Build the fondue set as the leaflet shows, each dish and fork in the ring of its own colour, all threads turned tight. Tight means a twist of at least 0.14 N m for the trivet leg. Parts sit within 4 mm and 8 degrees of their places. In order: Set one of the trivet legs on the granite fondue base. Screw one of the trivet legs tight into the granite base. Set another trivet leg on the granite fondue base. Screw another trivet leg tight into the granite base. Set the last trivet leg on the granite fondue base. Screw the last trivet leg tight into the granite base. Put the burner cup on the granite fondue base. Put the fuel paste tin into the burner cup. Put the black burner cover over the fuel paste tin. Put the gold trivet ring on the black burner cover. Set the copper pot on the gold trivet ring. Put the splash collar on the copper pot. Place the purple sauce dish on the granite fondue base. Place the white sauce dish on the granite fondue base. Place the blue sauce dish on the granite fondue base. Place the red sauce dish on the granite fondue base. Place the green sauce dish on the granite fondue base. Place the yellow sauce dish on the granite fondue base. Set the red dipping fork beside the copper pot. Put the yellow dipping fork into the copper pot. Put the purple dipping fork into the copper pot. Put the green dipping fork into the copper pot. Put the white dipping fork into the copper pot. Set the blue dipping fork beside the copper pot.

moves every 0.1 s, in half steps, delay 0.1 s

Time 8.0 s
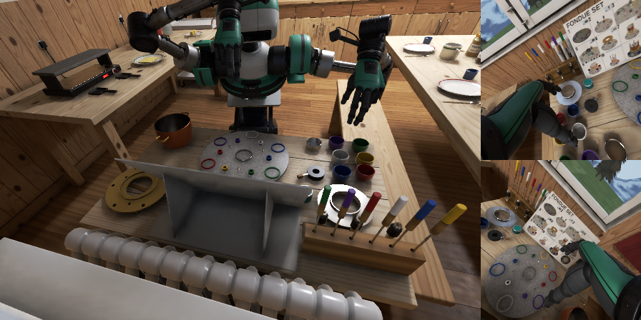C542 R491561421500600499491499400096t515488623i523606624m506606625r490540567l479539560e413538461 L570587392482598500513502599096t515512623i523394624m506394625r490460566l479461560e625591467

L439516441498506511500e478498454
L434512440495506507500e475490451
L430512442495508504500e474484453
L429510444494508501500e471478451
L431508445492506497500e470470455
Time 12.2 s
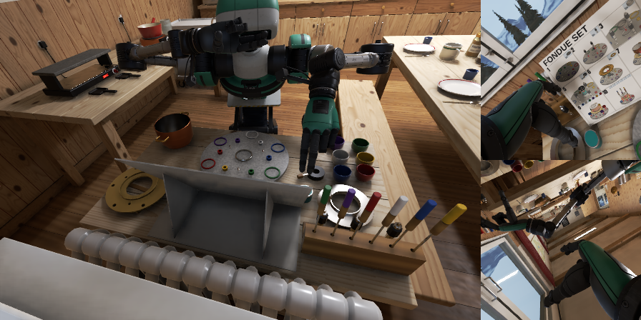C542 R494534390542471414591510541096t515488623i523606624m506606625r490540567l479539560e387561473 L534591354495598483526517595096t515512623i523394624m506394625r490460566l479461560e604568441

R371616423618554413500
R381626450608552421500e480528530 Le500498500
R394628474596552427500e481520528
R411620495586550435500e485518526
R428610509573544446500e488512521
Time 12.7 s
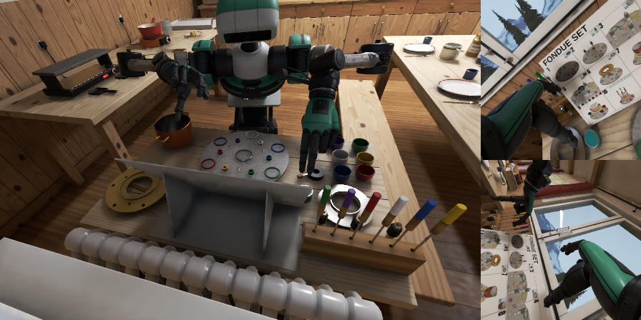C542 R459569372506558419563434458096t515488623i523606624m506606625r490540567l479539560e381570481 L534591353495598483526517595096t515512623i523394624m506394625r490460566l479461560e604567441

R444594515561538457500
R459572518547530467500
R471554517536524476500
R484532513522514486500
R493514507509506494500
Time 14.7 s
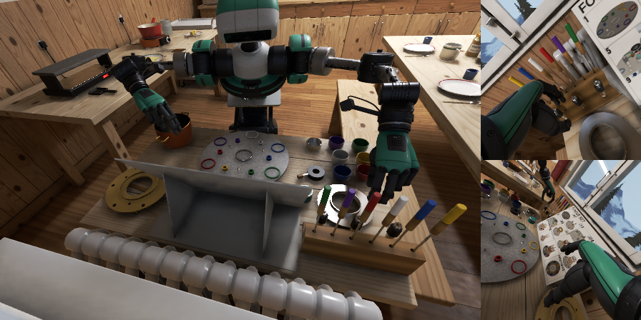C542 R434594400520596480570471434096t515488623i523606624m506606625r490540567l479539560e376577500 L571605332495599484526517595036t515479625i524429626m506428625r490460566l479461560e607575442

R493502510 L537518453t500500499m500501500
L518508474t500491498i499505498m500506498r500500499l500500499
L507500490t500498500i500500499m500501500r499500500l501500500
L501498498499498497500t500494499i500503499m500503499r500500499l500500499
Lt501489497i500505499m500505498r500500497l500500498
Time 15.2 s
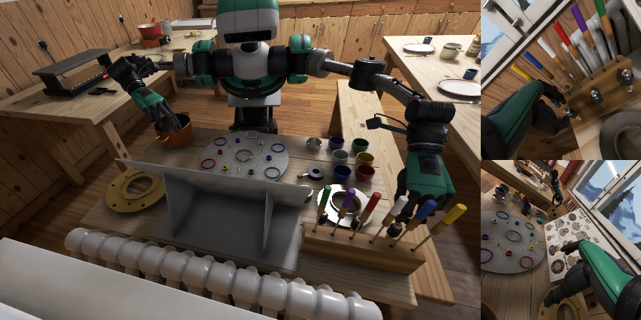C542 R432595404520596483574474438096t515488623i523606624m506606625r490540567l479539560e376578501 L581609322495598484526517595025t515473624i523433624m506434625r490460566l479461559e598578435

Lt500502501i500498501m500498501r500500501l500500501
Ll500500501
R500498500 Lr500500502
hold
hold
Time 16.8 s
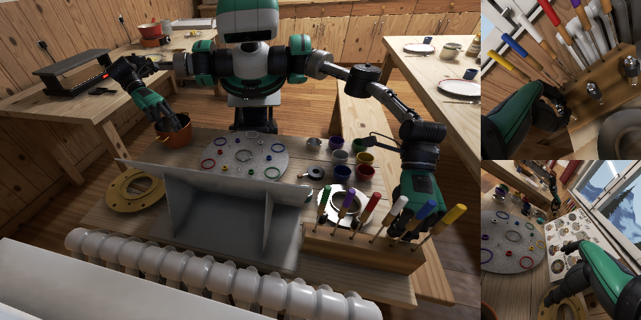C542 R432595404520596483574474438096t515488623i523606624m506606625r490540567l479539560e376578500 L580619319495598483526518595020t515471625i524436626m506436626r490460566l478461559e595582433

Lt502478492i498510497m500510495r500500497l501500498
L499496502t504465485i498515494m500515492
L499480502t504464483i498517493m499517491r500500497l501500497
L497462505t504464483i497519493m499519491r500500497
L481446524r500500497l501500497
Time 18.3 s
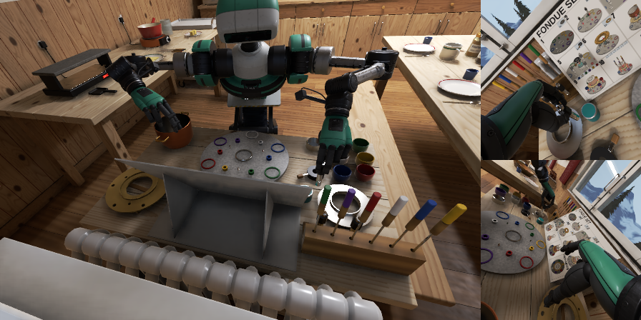C542 R432595403520596483574474438096t515488623i523606624m506606625r490540567l479539560e376577500 L546609364495598482528518594017t516469624i524437625m506438625r490458557l478459551e617577453

L405500600503504499500
L402500597t503471488
L401500595502504501500
L399500591e456478455
L398498588
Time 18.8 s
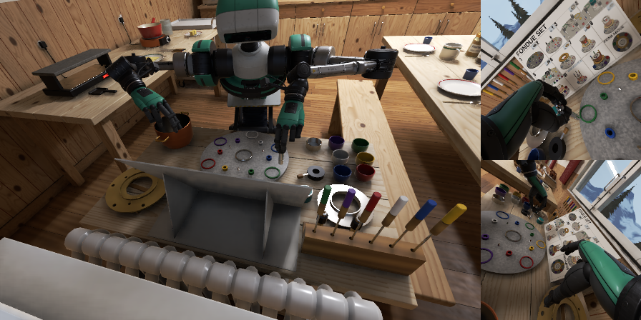C542 R432595403520597483574474438096t515488623i523606624m506606625r490540567l479539560e376577500 L519609391494598483531518593016t516469624i524437625m506438625r490457556l478458551e612573446

L395498586503502499500
L393502585503504499500e412478434
L395502583e399474438
L396504581e390474444
L405506575500502500500e385482455
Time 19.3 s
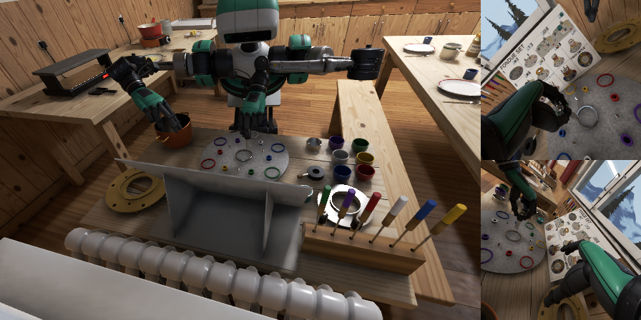C542 R432595403520597483574474438096t515488623i523606624m506606625r490540567l479539560e376578500 L492610413495598483533517593016t516469624i524437625m506438625r490457556l478458551e588567431

L416514566e397490466
L441520547502502501500e424500480
L464520528e454500490
L487512513e481502496
L497504505e494504498
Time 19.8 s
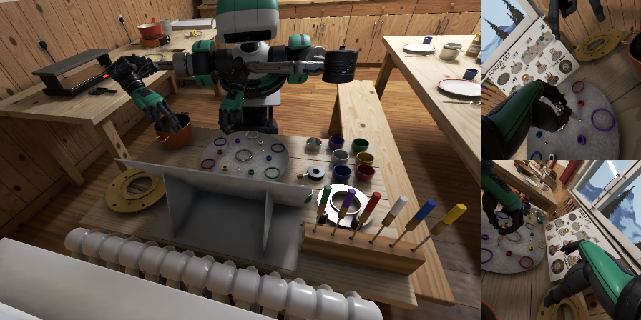C542 R432595403520596483574474438096t515488623i523606624m506606625r490540567l479539560e376577500 L478614423494599484533517593016t516469624i524437625m506438625r490457556l478458551e570566426

hold
hold
hold
hold
L501500496502500497500
L502504489506500495500
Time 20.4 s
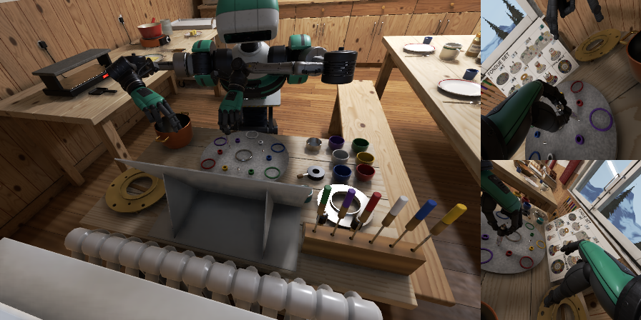C542 R432595404520596483574474438096t515488623i523606624m506606625r490540567l479539560e376578500 L478615423495599484534516593016t516469624i524437625m506438625r490457556l478458551e570566425

L501510491
L501514496
L500514500
L500512500500504500500
L502508501500524500500
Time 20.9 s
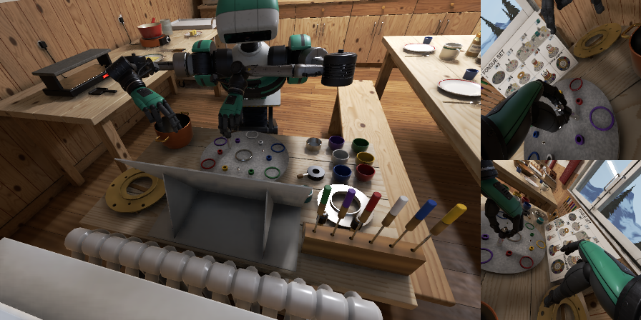C542 R432595403520596483574474438096t515488623i523606624m506606625r490540567l479539560e376578500 L478618422497599487535513593017t515469624i524437625m506438625r490457556l478458551e570568425

L502502501500550500500e560510512
L503500499500574500500
L503502499500588500500t502470487i498515495m500514494
L504502501500590500500e576522528
L504502501502588501500
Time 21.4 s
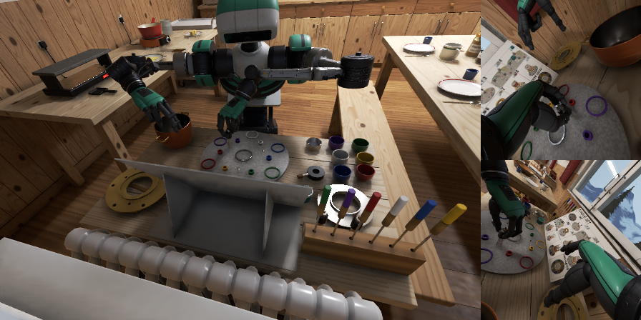C542 R432595403520596483574474438096t515488623i523606624m506606625r490540567l479539560e376578500 L478618422491599490579513561016t515469624i524437625m506438625r490457556l478458551e585572429

L503500499501580503500
L501500498501568503500
L500500500501544503500
hold
Lt502471488
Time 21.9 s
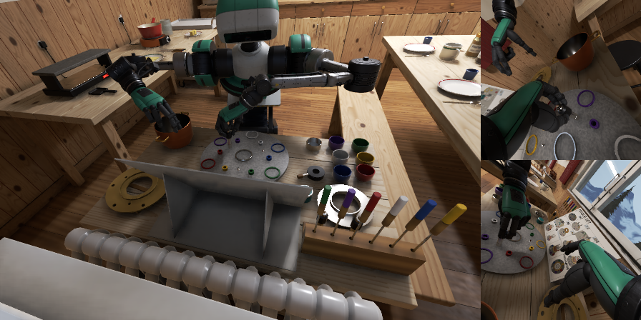C542 R432595403520597483574474438096t515488623i523606624m506606625r490540567l479539560e376577500 L479618422486599497599514509016t515468624i525437625m506437625r490457556l478458551e593577432

hold
Lt502476491i497513496m500512495
Lt501489497i499505498m500505498
Lt500501500i500499500m500499500
Li500499500
Lt500501500i500499500m500499500
Lt500501500i500498500m500498500
Lt500504500i500496500m500496500
Lt500506500i499495500m500495500r500501502l500501501
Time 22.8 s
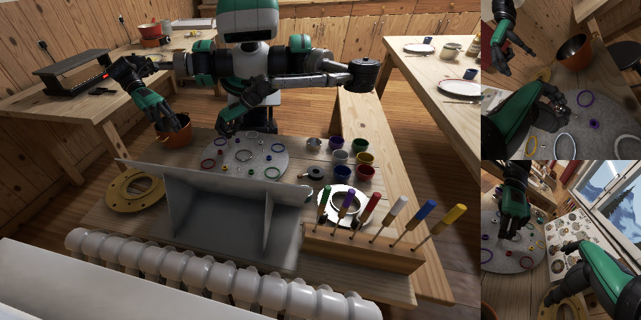C542 R432595403520596483574474438096t515488623i523606624m506606625r490540567l479539560e376577500 L479619422487599497599514509022t515471624i525434625m506434626r490457556l478458551e593577432

Li499497500r500502506l500502505
Lt500502500i499499500m500499500r500501504l500501504
Lr500501506l501501506
L497500501503480492500r500501505
L493502500507454483500l501501504e466456489
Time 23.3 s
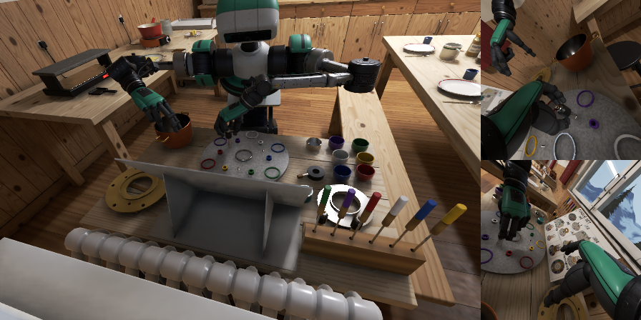C542 R432595403520596483574474438096t515488623i523606624m506606625r490540567l479539560e376577500 L479619422487599497599513510031t515476624i524430625m506430626r490459563l478461557e592576431

L490504500511428476500
L493502500511410476500r500500501l500500501
L497500498513400477500e424448484
L498500496516396480500
L501502496520396485500e421462492
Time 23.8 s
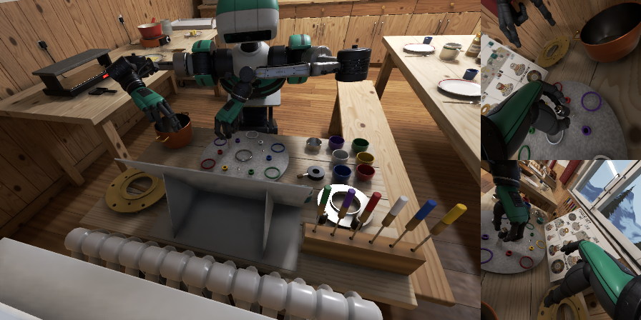C542 R432595403520597483574474438096t515488623i523606624m506606625r490540567l479539560e376577500 L478619422505600507567492574031t515476624i524430625m506430626r490460566l479461560e575563427

L501504496522398489500
L503502495523410491500
L504504498523426494500t500498500i500502500m500503500e456498497
L501502498517454497500t500495500i500505500m500506500
L500500500508480498500t500495500i500505500
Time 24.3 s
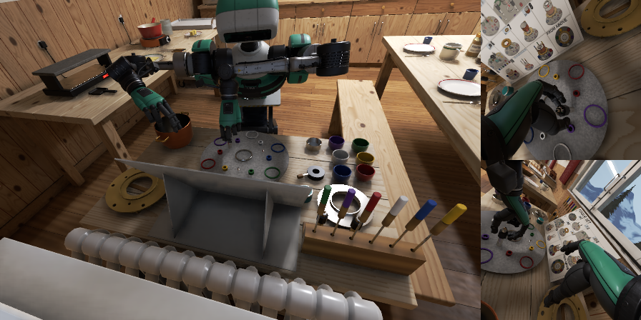C542 R432595403520597483574474438096t515488623i523606624m506606625r490540567l479539560e376577500 L478620421498596529496471596028t515475624i524432625m506432626r490460566l479461560e563560426

Lt500498500i500501500m500502499
Lt501488496i499505498m500506497r500500499l500500499
Lt502478493i498510497m500511495r500500497l501500497
L500498500500502500500t503476491i498511496m500512495
L500498500500524500500t503476491i498511496m499512495r500500497l501499497
L497498501500552500500i499511497r500500497l501500497
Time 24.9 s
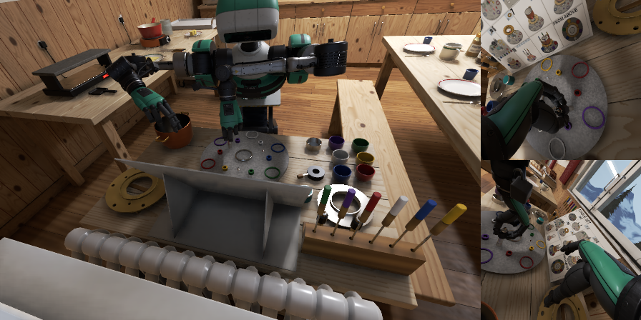C542 R432595403520596483574474438096t515488623i523606624m506606625r490540567l479539560e376577500 L478620422498595531493469595019t515470624i523436625m506436625r490460563l479461557e563561426

L496498499500580500500t502477492l500500498
L494498501502598501500t501480493i499510497m500509496r500500497l500500498e528520498
L493498503502606501500t500485495i499507498m501507497l500500498
L495498504499610502500t500484495r500499497l500499498
L495498504499610502500t500483494l500499498e515530496
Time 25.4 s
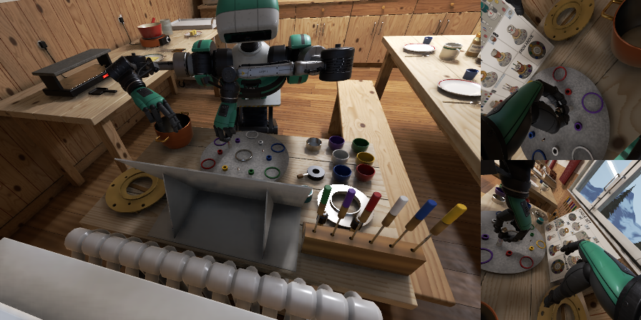C542 R432595403520596483574474438096t515488623i523606624m506606625r490540567l479539560e376577500 L478620422521595523562468572019t515471624i524437625m506437625r490460559l479461553e569567425

L497498505502610501500
L497498505502610501500t500483495r499499499l500499499
L495498507500610500500
L497498508500610500500r500499499l500499499e476526493
L500498507500610500500e470522494
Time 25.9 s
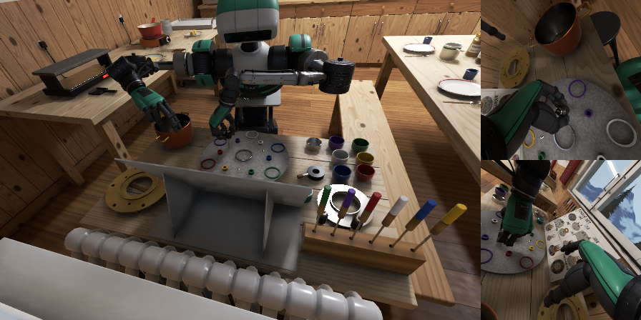C542 R432595403520597483574474438096t515488623i523606624m506606625r490540567l479539560e376577500 L478620422531595499595469497019t515471624i524437625m506437624r490458557l478459551e568574424

L500498507500612500500
L501498506500612500500
L503498507500610500500t500484495i498506498m500506498r499499499e458510498
L504498505500610500500
L504498505499610497500t499484495
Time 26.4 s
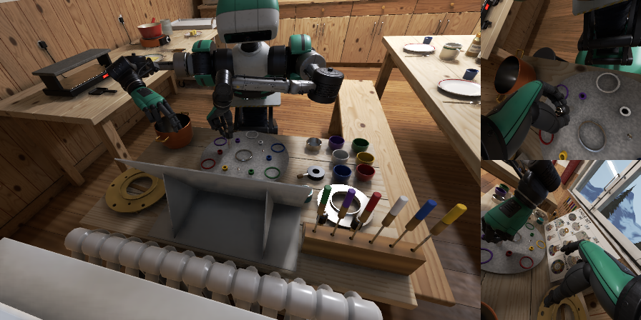C542 R432595403520597483574474438096t515488623i523606624m506606625r490540567l479539560e376577500 L478620422513595472542469415019t516471624i524436625m506437625r490457556l478458551e558580423

L505498503499610497500e460490502
L503498502499600497500t499483495i499507498e469468503
L503498502498582499500t499485495i499506498e478454504
L501498503498552499500t499494498i500503499m500503499e487462505
L501498503t500501500i499500500m500499500
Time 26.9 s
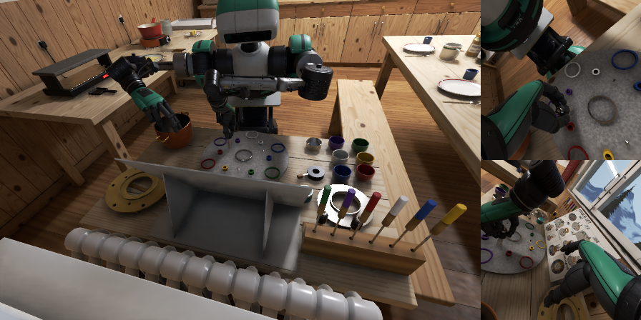C542 R432595403520597483574474438096t515488623i523606624m506606625r490540567l479539560e376578500 L478620422489595471469469410019t516470624i524436625m506437625r490457556l478458551e552575423

Lt499501500i500499500
L501500503499500497500t499502500i500499500m500498500
Lt499502500i500498500m500497500
Li500498500
hold
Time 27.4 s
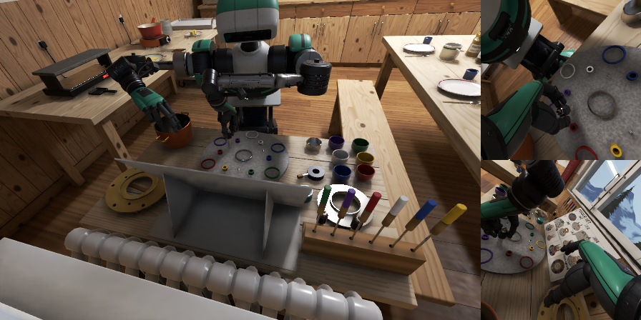C542 R432595403520597483574474438096t515488623i523606624m506606625r490540567l479539560e376577500 L478620423487595472460469414026t516474624i524433625m506434625r490457556l478458551e551573424

L500498500t500501500m500498500r500501501l500500501
Lr500502502l500501502
Lr500502503l501502503
Li500499500r500501505l500501502
Lt499500500l501501506
L502500501500498500500m500499500
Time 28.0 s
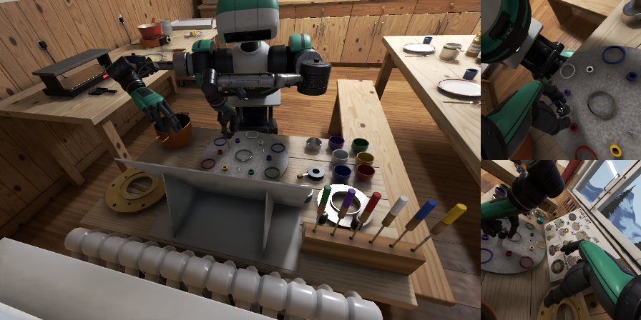C542 R432595403520596483574474438096t515488623i523606624m506606625r490540567l479539560e376577500 L478620423487595472460469414029t516475624i524432625m506431625r490459561l478460555e551573424

L500500500500478500500r500500502
L499500502500450500500r500500502l500500502
L496498502500420500500r500500502e523496499
L494498501500402500500r500500502
L494498498499392502500r500500502e536486500
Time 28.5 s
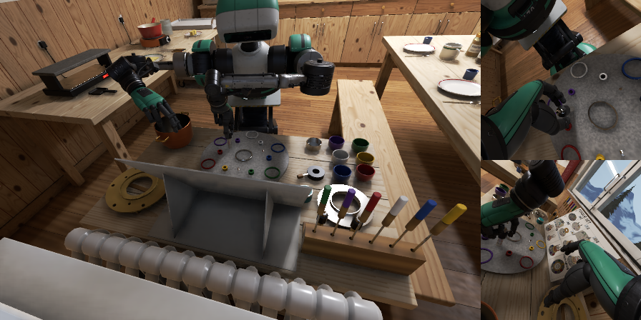C542 R432595403520596483574474438096t515488623i523606624m506606625r490540567l479539560e376577500 L477620423503595469507469405030t515475624i524431625m506430625r490459564l478461559e555573424

L495500497499390502500
L497498498499390502500e541480504
L497500498502390501500
L496498495502390501500e538470509
L499500494500390500500
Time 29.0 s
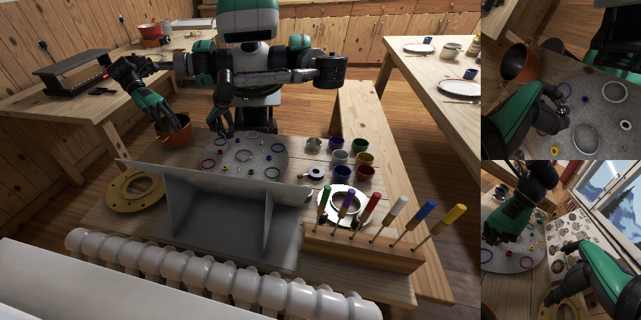C542 R432595403520596483574474438096t515488623i523606624m506606625r490540567l479539560e376577500 L477620422528595485583469454030t515475624i524431625m506430625r490459565l478461559e565567425

L499498494499392502500e529454515
L501500496499390502500
L502498494500390500500
L503498495500390500500e501446520
L505498496500390500500
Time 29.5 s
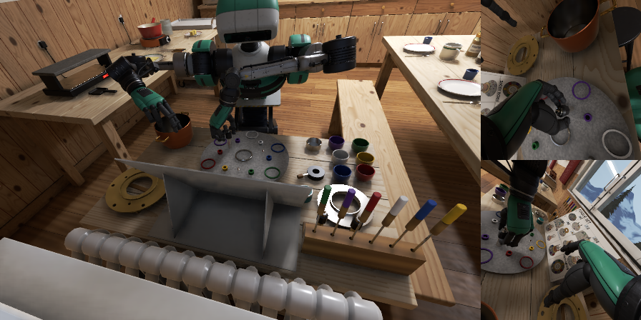C542 R432595403520596483574474438096t515488623i523606624m506606625r490540567l479539560e376577500 L477620422528595514585469543030t515475624i524431625m506430625r490459565l478461559e569555429

L505498496500390500500e481448521
L504500498501390498500
L506500499499390497500e463458518
L506498499498402499500
L504498501498418499500t500499500m500501500e473490504
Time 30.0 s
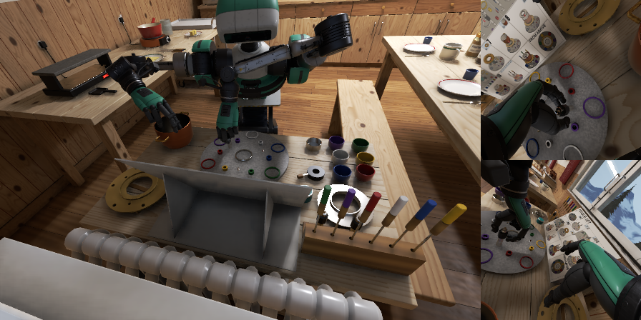C542 R432595403520596483574474438096t515488623i523606624m506606625r490540567l479539560e376577500 L478620422505595531513469594030t515475624i524431625m506430625r490459565l478461559e562544433

L503500499500450500500t500495500i500503500m500504500e486512493
L500500500500480500500
L500500500500496500500t500496500i500503500m500504500
Lt500499499i500499500m500500501
Lt501486496i499505499m500505498r500500499l501500499
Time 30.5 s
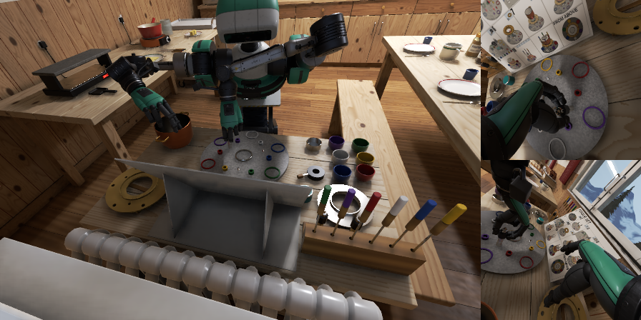C542 R432595403520596483574474438096t515488623i523606624m506606625r490540567l479539560e376578500 L478620422497595530492469595023t515472624i524434625m506434625r490459565l478461559e560546433

Lt503473491i498511497m499511495r500500497l501500497
Lt504465485i498517494m499516492
L501498498500502500500t504468486i498515495r500500497l501500497
L499498497500522500500t504469487m500514494r500500497
L497498498500550500500t504472489i497514496m500513495l500500498
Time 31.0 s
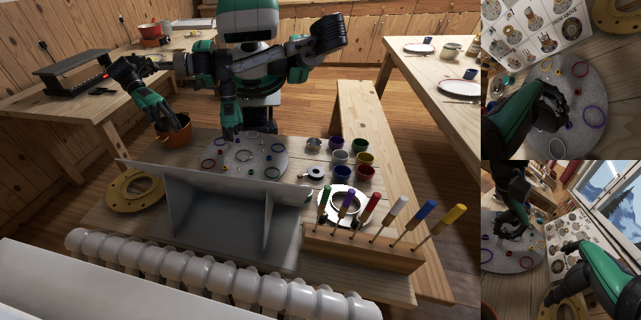C542 R432595404520596483574474438096t515488623i523606624m506606625r490540567l479539560e376578500 L478620422499595530497470595018t515469624i524435625m506437624r490460561l479461556e561546432

L494498498502580501500t503475491i498512497m500511496r500499497l500500498e528522490
L493498500502600501500t503478492i498510497m500509496l500500498
L493498503502608501500t502482494i499508498m500507497r500499497l500499498
L492500504502610501500t501486496i499506498m500505498l500499498e526544484
L494500505501610503500t501488497i499505499m501504499r500499498e517544485
